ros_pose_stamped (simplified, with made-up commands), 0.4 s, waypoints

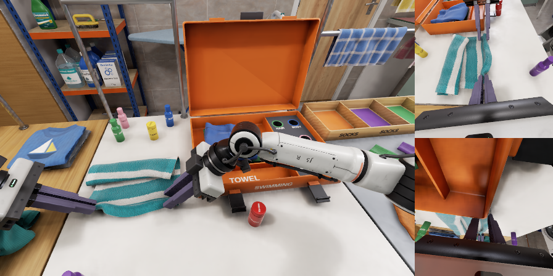R 423 67 820, -1 68 -74, -100 -3 -1, 24. L 409 261 833, 12 -65 -75, -99 -17 -1, 5. Base. Head -5 42. Camera 153 -7 1267, 74 -7 -67, -9 -100 0
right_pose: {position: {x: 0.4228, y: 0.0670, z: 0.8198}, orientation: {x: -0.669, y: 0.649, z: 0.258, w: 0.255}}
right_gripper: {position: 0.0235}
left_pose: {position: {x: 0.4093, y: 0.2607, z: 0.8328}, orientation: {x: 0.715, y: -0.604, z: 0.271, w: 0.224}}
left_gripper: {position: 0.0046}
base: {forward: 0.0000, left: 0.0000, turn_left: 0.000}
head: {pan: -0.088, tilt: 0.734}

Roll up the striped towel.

right_pose: {position: {x: 0.4290, y: 0.0666, z: 0.8189}, orientation: {x: -0.669, y: 0.648, z: 0.258, w: 0.256}}
right_gripper: {position: 0.0115}
left_pose: {position: {x: 0.4093, y: 0.2607, z: 0.8327}, orientation: {x: 0.714, y: -0.605, z: 0.271, w: 0.225}}
left_gripper: {position: 0.0000}
